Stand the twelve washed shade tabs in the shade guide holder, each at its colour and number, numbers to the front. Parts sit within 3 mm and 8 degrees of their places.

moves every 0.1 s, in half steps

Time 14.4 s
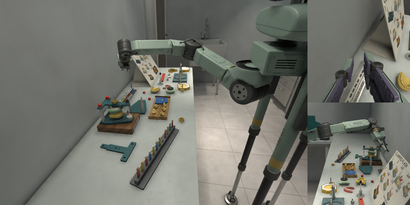C529 R449575503474562574594500533021e552546479

R507502388498436498500
R511502386498436500500
R517502387498436500500e566502528
R521502389498438500500
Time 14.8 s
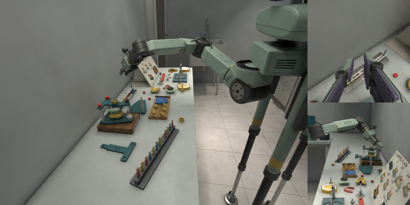C529 R451575479444562555570500571021e566546486

R525502383498436500500
R529502382498436500500
R533502382498436500500
R537502378498434500500
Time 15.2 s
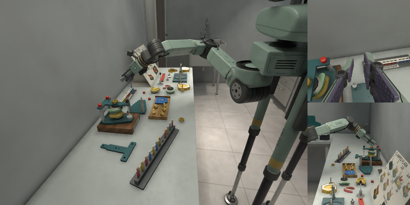C529 R457575457427562529536499593021e577550491

R541502378498436500500
R545502378498436500500
R550500375498436500500
R556502371498436500500
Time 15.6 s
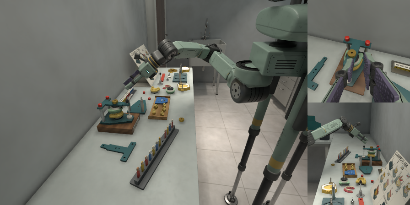C529 R468575428423562489485499599021e581557494

R560508367498434500500
R564520370498434500500
R568536368498436500500
R568554370498438500500
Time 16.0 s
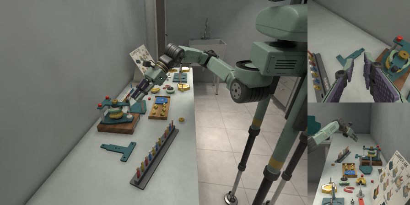C529 R482579400436562455442499581021e577567494

R567574378498442500500
R563582392498448500500
R553576411498460500500
R540560434498470498500
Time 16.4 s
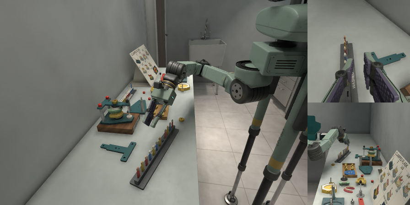C529 R495595377456562435417499555021e568579492

R529542458500480498500
R516522475500488500500
R507508490
hold
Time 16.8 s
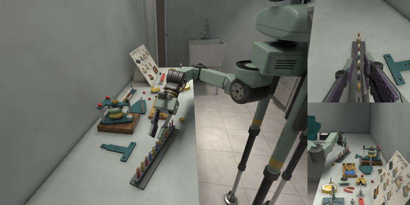C529 R499601371463562430411499546021e564584491

hold
R500500500
R500504500
R498516500
R498528500
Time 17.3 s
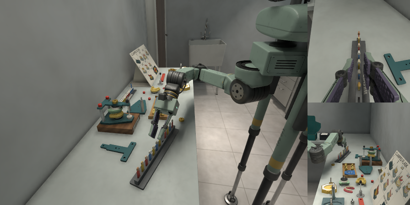C529 R499602371463562430411500546021e565584491

R498534500
R500532500
R500526500
R500518500500500500480
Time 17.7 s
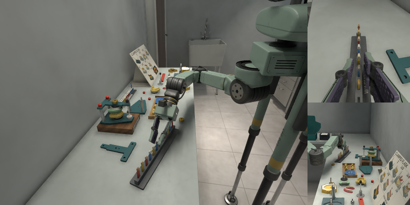C529 R499609371463562430411500546021e566588491

hold
hold
hold
hold
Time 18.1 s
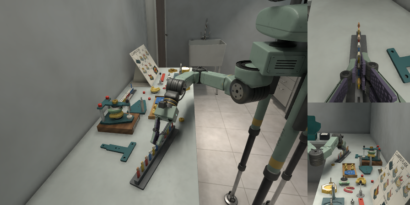C529 R499610371463562430411500546007e566589491

hold
hold
hold
R500496500
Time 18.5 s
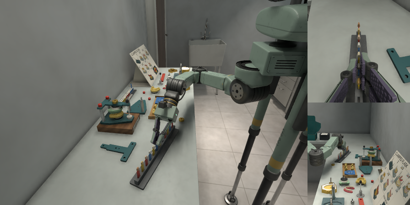C529 R499610371463562430411500546006e566589491

R500486500
R500468500
R500444500
R500420500
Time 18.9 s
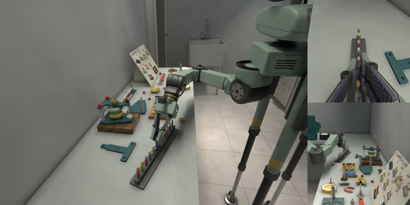C529 R499603371463562430411500546006e565585491

R500398500
R498384502
R491386512498504500500
R480396525498512500500
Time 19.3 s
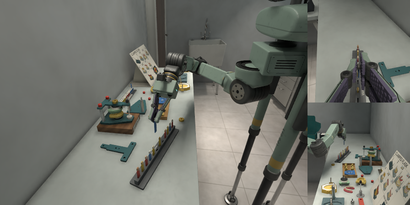C529 R498580372463562431412500548006e562572490

R465414546500520500500
R450440569500530500500
R434468592498542500500
R423488610500552500500
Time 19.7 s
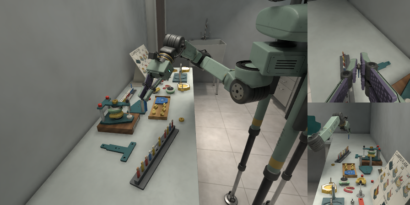C529 R488566386449562440424500565006e567563491

R416496627500560500500
R416500633502564502500
R420502635502566502500
R424500636500568500500
